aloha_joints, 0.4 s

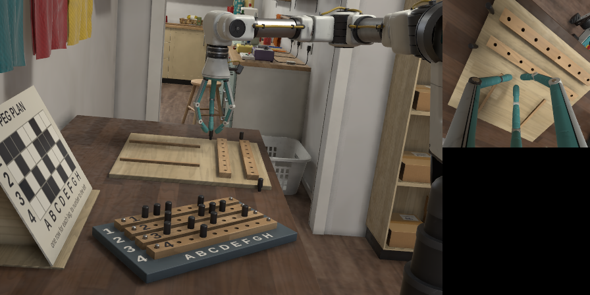R joints 78 75 -79 105 86 -88 -68, 518 -481 83, -1 1 -100, -12 99 1, 21, tips 0 -17 200, 15 9 200, -14 8 199. Torso joints 332. Base. Camera 471 1026 453, 1 -96 -27, -100 -3 9
[1.364, 1.316, -1.379, 1.835, 1.497, -1.536, -1.179, 0.12, 0.000, -0.017, 0.200, 0.015, 0.009, 0.200, -0.014, 0.008, 0.199, 0.332, 0.000, 0.000, 0.000]

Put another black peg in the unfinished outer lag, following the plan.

[1.390, 1.339, -1.414, 1.540, 1.514, -1.504, -1.493, 0.12, 0.000, -0.017, 0.200, 0.015, 0.009, 0.200, -0.014, 0.008, 0.199, 0.332, 0.000, 0.000, 0.000]
